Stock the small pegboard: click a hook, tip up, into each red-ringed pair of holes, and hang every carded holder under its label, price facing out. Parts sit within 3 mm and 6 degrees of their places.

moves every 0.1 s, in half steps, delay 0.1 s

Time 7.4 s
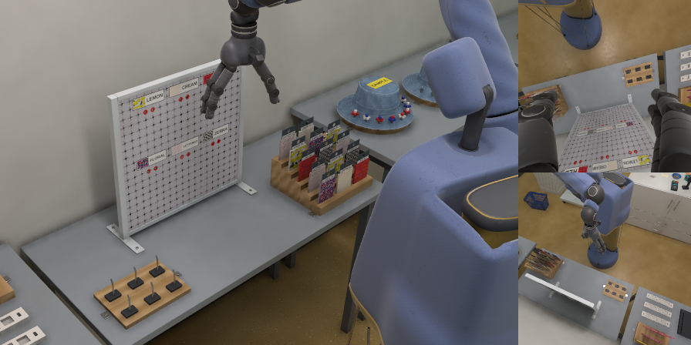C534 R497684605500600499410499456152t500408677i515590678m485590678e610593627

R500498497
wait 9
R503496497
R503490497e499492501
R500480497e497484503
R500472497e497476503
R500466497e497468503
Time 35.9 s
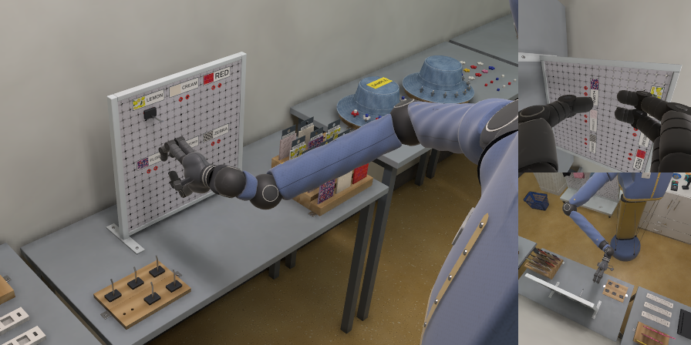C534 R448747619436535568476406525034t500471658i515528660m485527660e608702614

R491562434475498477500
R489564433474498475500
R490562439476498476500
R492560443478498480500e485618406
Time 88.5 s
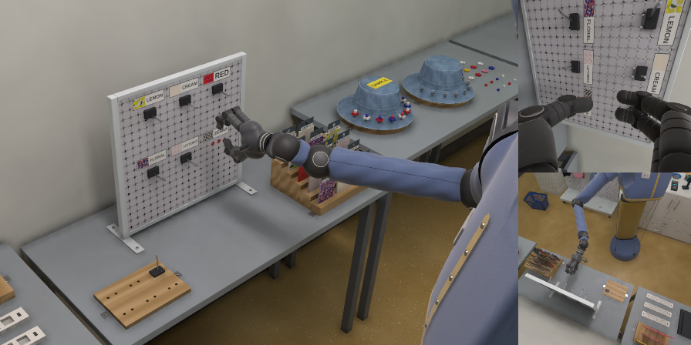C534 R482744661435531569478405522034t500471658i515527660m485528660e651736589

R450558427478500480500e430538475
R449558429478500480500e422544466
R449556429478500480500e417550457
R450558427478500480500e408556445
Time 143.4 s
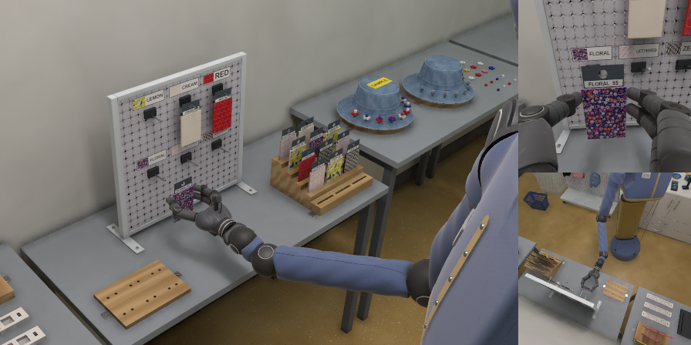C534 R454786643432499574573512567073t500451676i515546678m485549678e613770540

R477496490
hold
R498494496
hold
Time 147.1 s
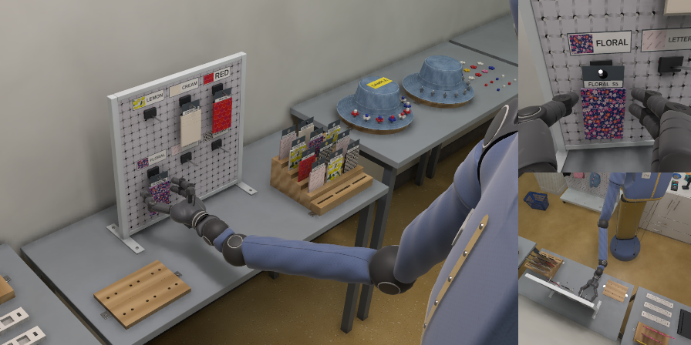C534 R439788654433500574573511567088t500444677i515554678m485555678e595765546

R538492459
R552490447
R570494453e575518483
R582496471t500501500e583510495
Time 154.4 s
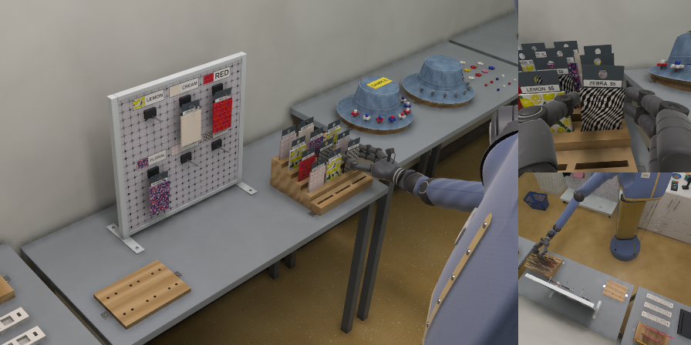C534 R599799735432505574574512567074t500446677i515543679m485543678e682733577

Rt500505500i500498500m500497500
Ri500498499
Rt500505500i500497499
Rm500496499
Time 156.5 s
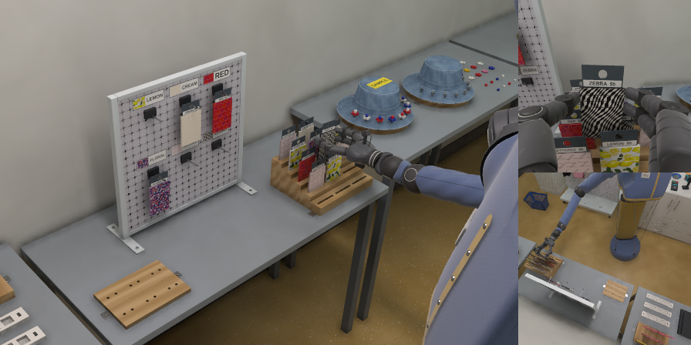C534 R568772714432505574574512567073t500448677i515542678m485543678e694733569

R421498422e479530478
R421496422e476532479
R418496420e472534480
R419496425e468534482
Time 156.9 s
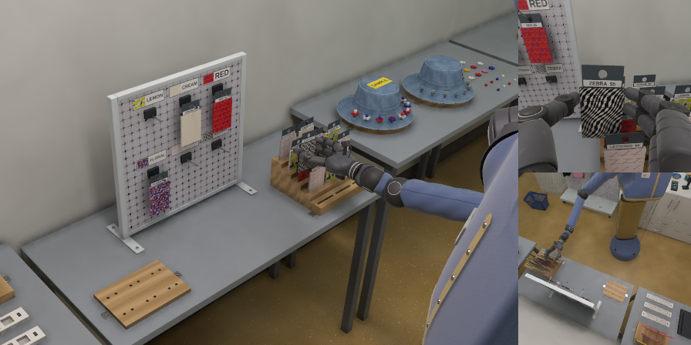C534 R553772699432505574574512567073t500448677i515542678m485543678e691738564

R417502431503498500500e458536485
R407510450e438538494
R398520471504498498500e418540504
R396526486507500498500e406538510
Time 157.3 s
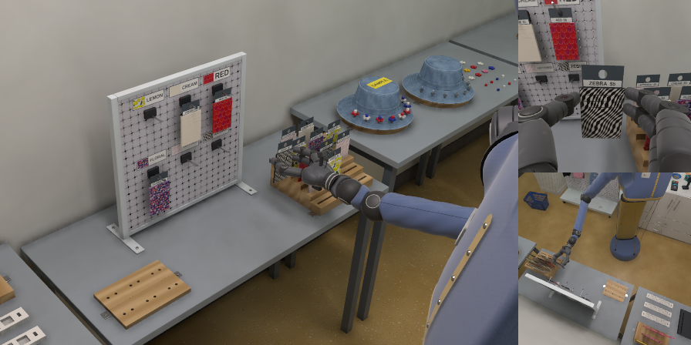C534 R532775686432504573573510567073t500448677i515542678m485543678e681746561

R395530494507500498500e400536510
R401528496506498499500e400530510
R407524498506498499500e404524508
R424520499504500498500e415516507
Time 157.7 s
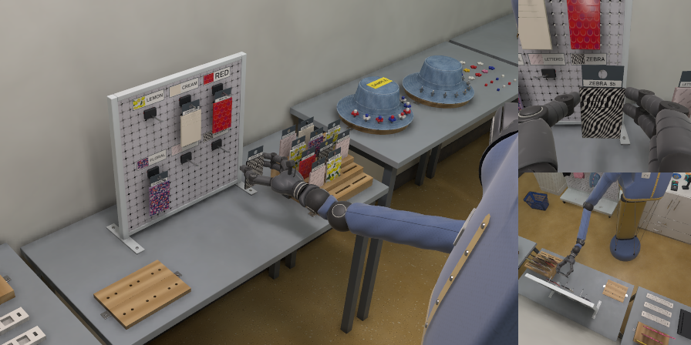C534 R510782686432501573573506568073t500448677i515542678m485543678e660755562

R440516498504500498500e432510505
R461508497e452506506
R480504497501500498500e471504505
R491498498e483500505
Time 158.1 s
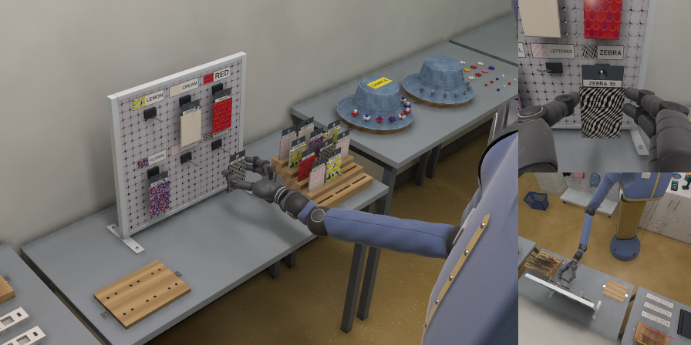C534 R497786686432499573573503568073t500448677i515542678m485543678e645758562

Re492500504
hold
hold
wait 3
R504496498
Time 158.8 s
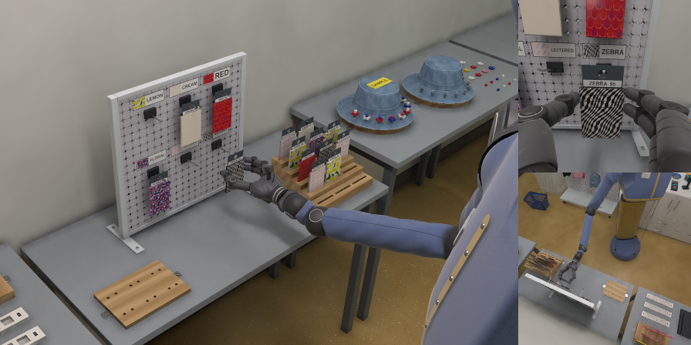C534 R497786686432500573573503568073t500448677i515542678m485543678e644758563

hold
hold
hold
R495494506
R488492516
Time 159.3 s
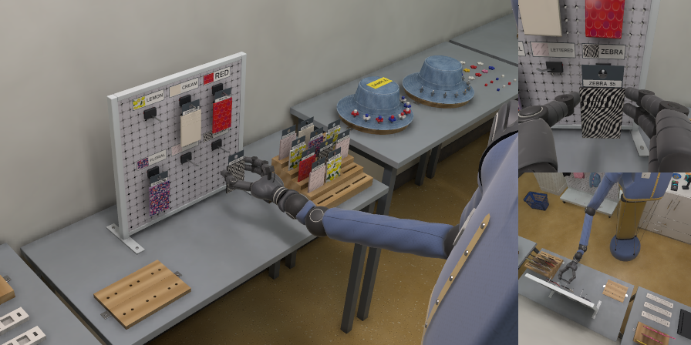C534 R497786686432500573573503568073t500448677i515542678m485543678e644758563

R480492525
R476494527
R475500526498500499500
R476504524
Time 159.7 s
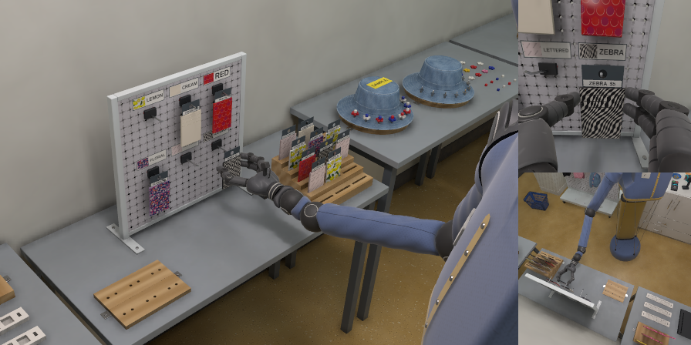C534 R492786692432500573573503568073t500448677i515542678m485543678e636757566

R477504523e458490521
R478502521
R482498519
R489498511
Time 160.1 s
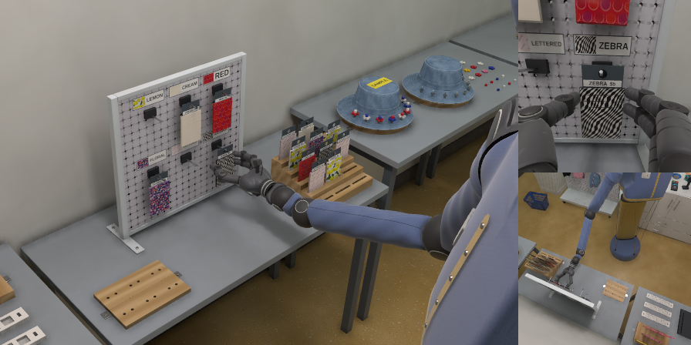C534 R487788698432500573573503568073t500448677i515542678m485543678e629755569

hold
R501496498t500503500i500498500m500497500
Rt500501500i500499500m500499500
Rt500499500i500501500m500501500
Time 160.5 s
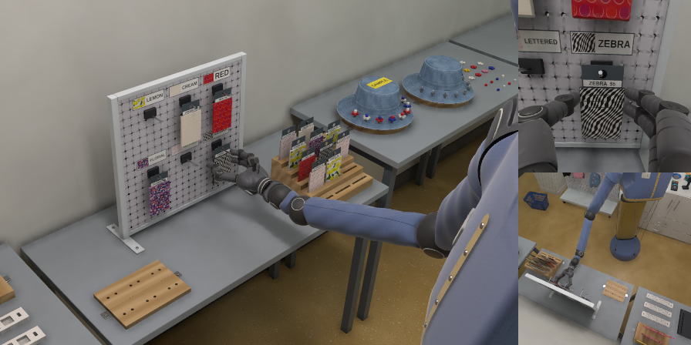C534 R486788699432500573573503568073t500447677i515543678m485544678e628755569

Rt500498500i500502500m500502500
Rt500497500i500504500m500504500
Rt500496500i500505500m500505500
Rt500495500i500511500m500510500
Rt500498500i500509500m500508500
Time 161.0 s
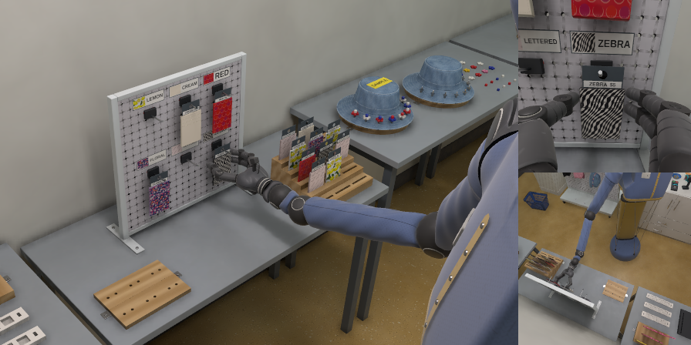C534 R486788699432501573573503568081t500444677i515547678m485548678e628755569

Rt500501500
hold
hold
hold
R510494487
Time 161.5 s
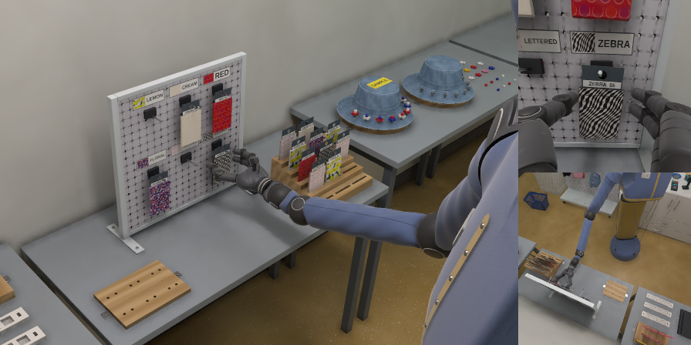C534 R486788699432501573573503568088t500444677i515554678m485554678e628755569

R521494476
R538494459
R552492447e564508477
R566492445e575504476
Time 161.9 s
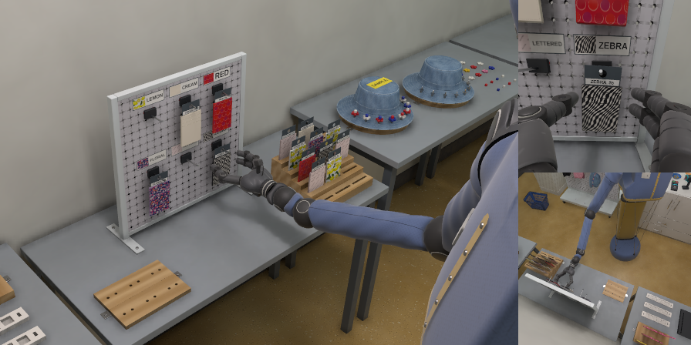C534 R492788693432501573573503568088t500444677i515554678m485554678e639757565

R574494452499500502500m500499500e580502476
R585500460498500503500t500503500i500497500m500497500e584498477
R598502470498500503500t500502500i500499500m500499500e590492477
R604502475498500503500t500503500i500497500m500498500e588486476
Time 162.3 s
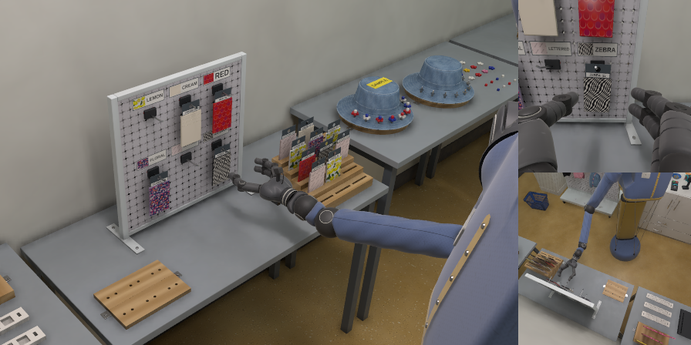C534 R509788683432502573573505568086t500445677i515553678m485553678e659756560

R607502478496500502500t500501500i500499500m500501500e590484474
R607504478496500502500i500499500m500501500e587480474
R606504479496502502500t500499500i500501500m500501500e583478476
R605504486498502503500e577476477
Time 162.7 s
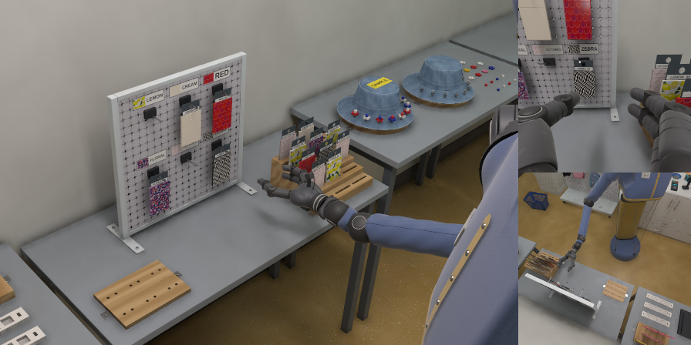C534 R530789679432504573573508568084t500446677i515552678m485553678e675753555

R606508495498500503500e570474479
R600510515498500503500e556472491
R594514536
R587518554
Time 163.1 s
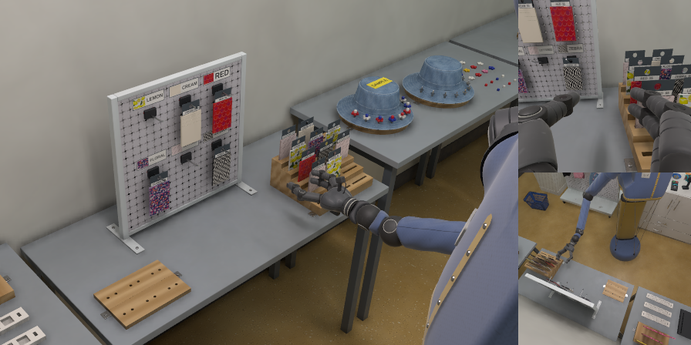C534 R553791679432505573573511567085t500446677i515553678m485553678e692746551

R580520563
R575518570e502480530
R575518570e498480534
R572516567
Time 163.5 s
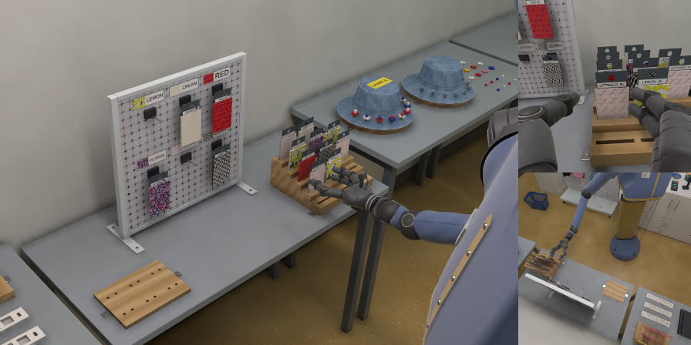C534 R573796695432504573573512567085t500446677i515553678m485553678e696741556

R567516561
R556512549498502499500
R544508538
R529504525
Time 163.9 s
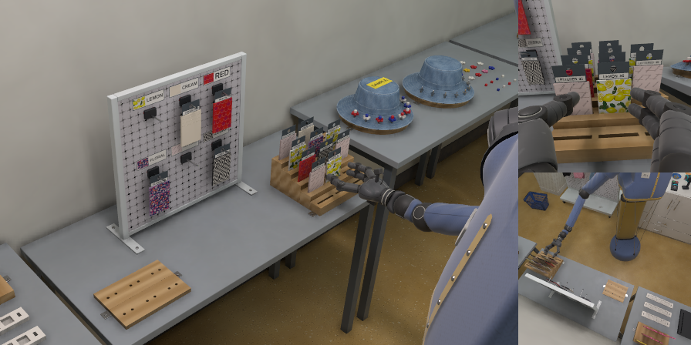C534 R587801708432505573573512567085t500446677i515553678m485553678e694739561

R519500515
R509498505
hold
hold
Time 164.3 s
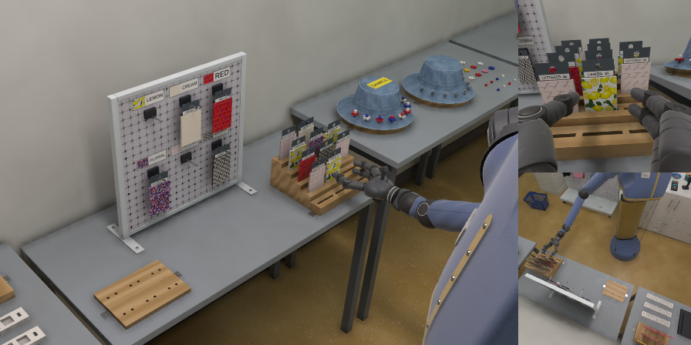C534 R590802711433505574574512567085t500446677i515553678m485553678e694739561

hold
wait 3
R498496499
hold
R498496499
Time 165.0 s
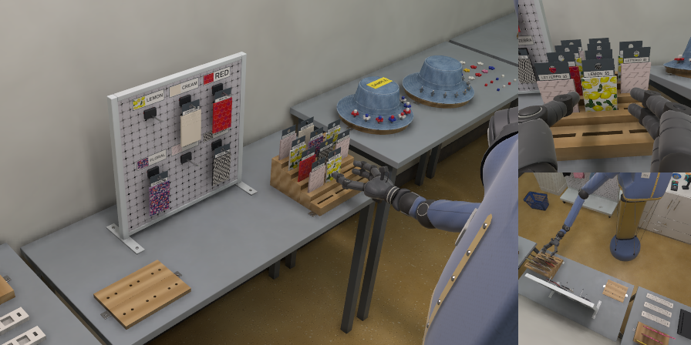C534 R590802711433505574574512567085t500446677i515553678m485553678e694739561

hold
hold
R493496505e485496516
R487496513500498500500
R479496519
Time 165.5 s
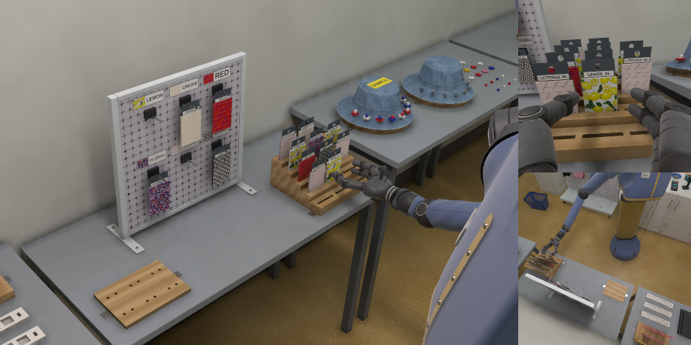C534 R589801713432505573573512567085t500446677i515553678m485553678e692738564

R477500523
R481496521
R487494513
R493490505
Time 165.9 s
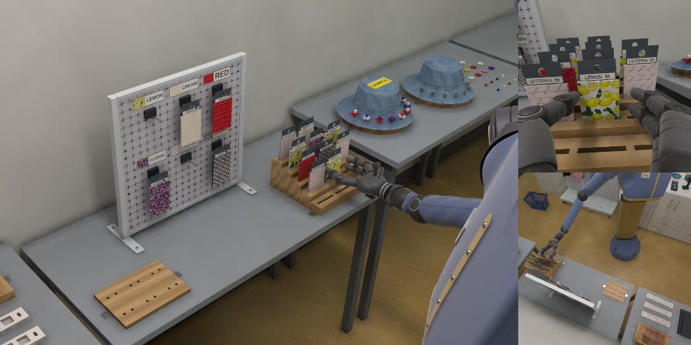C534 R584802717432505573573512567085t500446677i515553678m485553678e687739567

R498486503
R499484504
R496486505t500501500
R493488505
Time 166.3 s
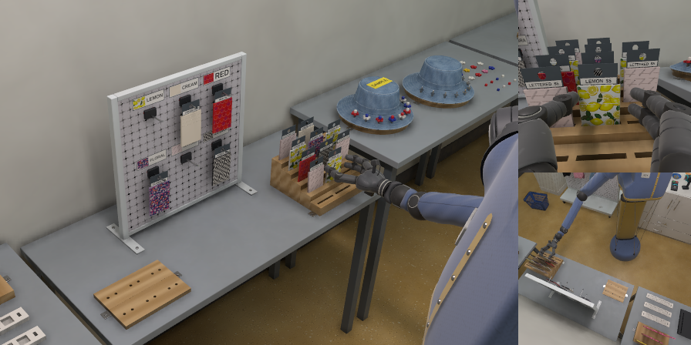C534 R584800718432505573573512567086t500445677i515553678m485553678e687738568

R492490507
R495494503
hold
hold
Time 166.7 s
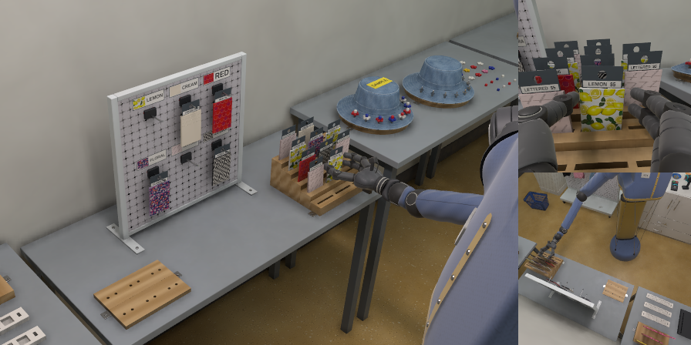C534 R582799720432505573573512567085t500446677i515553678m485553678e686738569

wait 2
Rt500504500i500496500m500496500
Rt500505500i500495500m500495500
Rm500495500
Rt500499500i500495500m500495500
